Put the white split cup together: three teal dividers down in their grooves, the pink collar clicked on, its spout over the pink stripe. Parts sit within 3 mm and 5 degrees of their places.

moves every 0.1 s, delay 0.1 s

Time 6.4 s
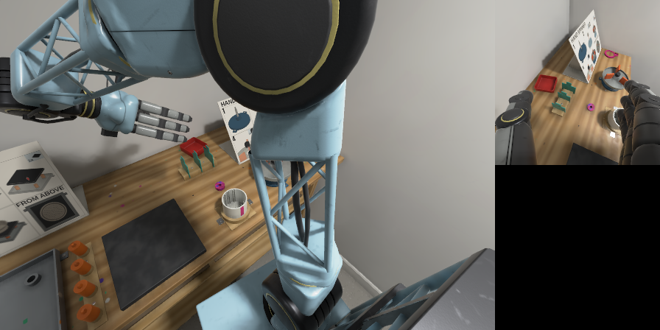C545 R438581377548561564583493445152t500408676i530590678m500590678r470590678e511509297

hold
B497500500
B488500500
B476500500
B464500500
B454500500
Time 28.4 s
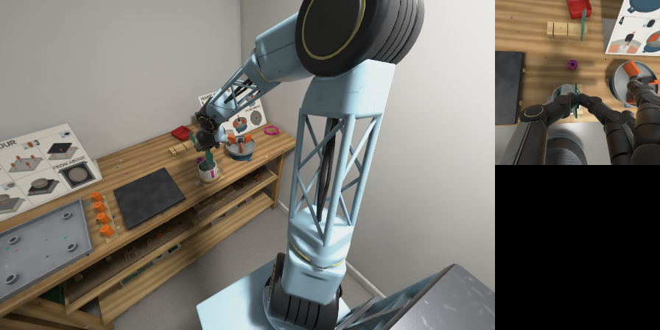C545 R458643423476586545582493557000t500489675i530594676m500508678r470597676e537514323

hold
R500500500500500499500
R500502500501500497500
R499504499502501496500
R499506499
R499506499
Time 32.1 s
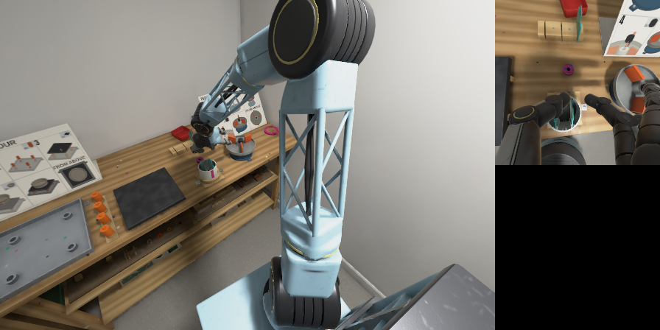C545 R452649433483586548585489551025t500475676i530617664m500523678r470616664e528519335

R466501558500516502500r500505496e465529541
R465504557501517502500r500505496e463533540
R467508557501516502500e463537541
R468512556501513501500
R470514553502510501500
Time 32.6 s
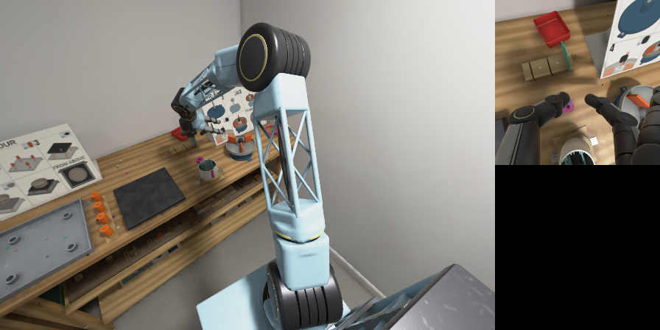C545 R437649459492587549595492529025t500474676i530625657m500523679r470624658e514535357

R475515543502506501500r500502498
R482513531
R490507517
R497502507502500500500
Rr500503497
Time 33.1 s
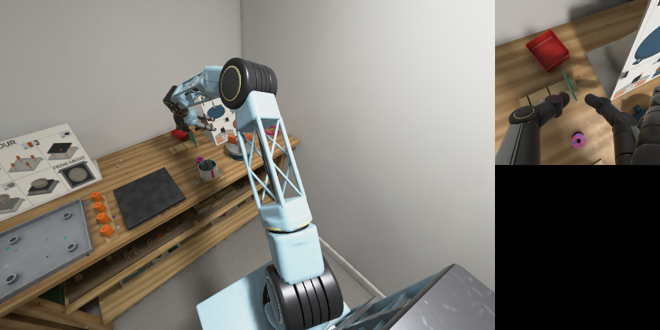C545 R425656480497587549598493518025t500474676i530624657m500523679r470623659e503552371

hold
hold
R496506505500503500500t500504500m500495500r500502498
R491511510500505500500t500505500m500494500
R488516512500506500500t500505500m500494500
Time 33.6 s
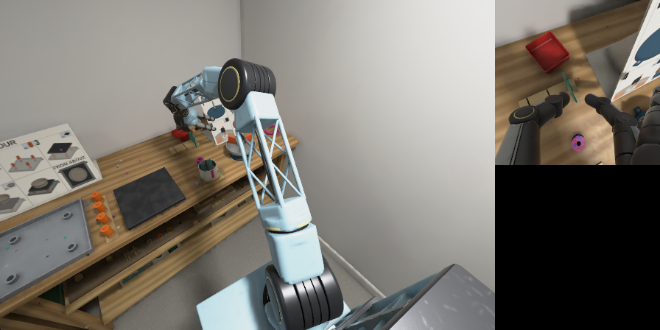C545 R424656482498586550598493516024t500475676i530624657m500523679r470622659e501553371

R491515512501505500500t500505500m500494500
R494511509t500505500m500494500
R495510507t500505500m500494500
R497507504t500505500m500493499
Rt500505500m500493499
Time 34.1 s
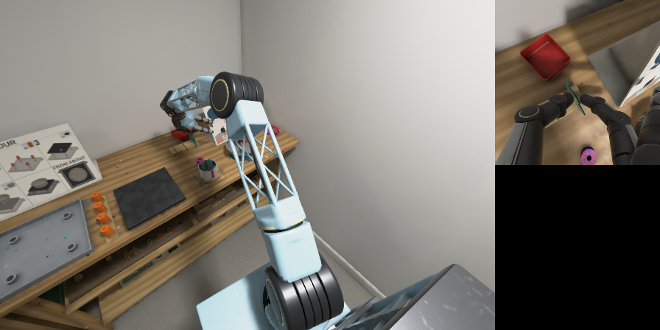C545 R421663486502586551599493510009t500481676i530624657m500514679r470621660e495561375

Rt500501500m500498499
R500500500t500510495i500498502m500483492r500501499
Rt500521489i500495504m500468481r500498502
Rt500529484i500492506m500458472r500494505
Rt500527485i500492506r500492506
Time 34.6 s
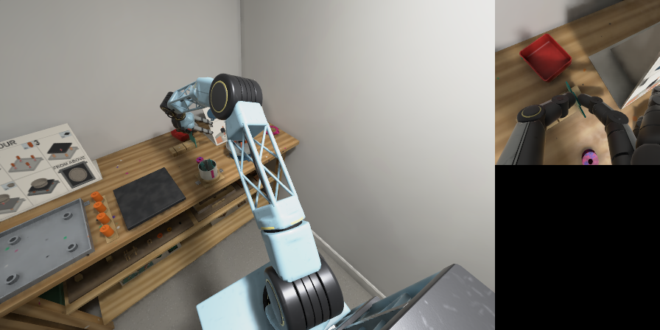C545 R420664487501586551599493510001t500485676i530624658m500509678r470621661e494562376

R500493500t500527485i500492506r500492506
R500481500i500492505r500493505
R504467496i500492505r500493505
R509455489500501500500i500492505r500494504e510474483
R517453478500499500500i500492505m500461474e518463476
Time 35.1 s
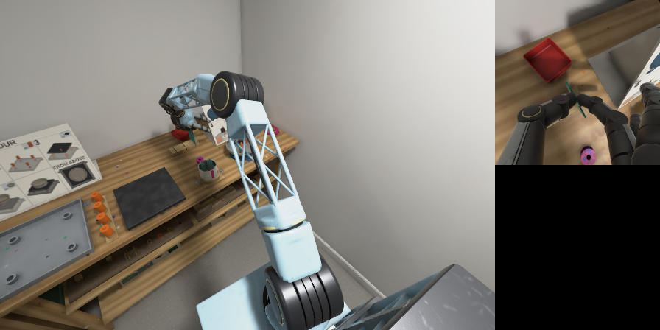C545 R420658487501586551599493510000t500487674i530609668m500507677r470610669e496559374

R525457468500496500500i500492505r500499500e528455470
R532465460499492500500i500492504m500462475r500499500
R535471455499488500500i500493504r500498501
R533476452499484499500i500494503r500495503
R531482448499483499500
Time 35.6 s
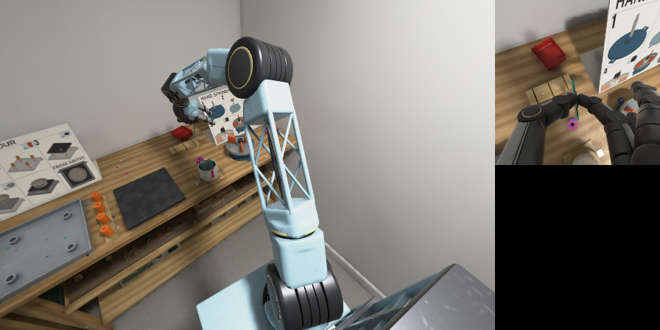C545 R432638471496586552598493520000t500487674i530598675m500507677r470605672e511537358

R528487445498483500500
R526493441498485500500e533469455
R524497439498488500500
R521501437499493500500
R521504440
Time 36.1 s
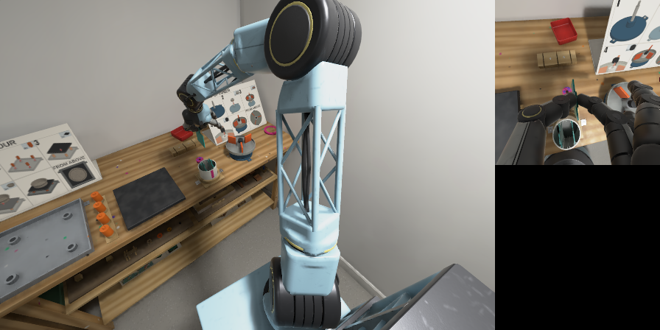C545 R445632446484586549590492543000t500487674i530595676m500507677r470601674e529520335

R518509447
R513516459
R507524477
R503525492
R500517499
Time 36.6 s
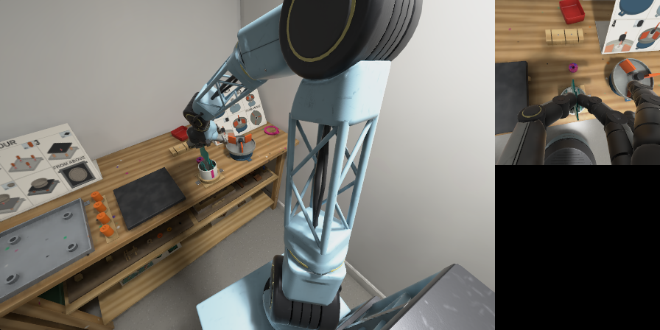C545 R454637420482586548588492547000t500487674i530595676m500507677r470601674e530512317

hold
hold
hold
R500500501499500500500
R500500500
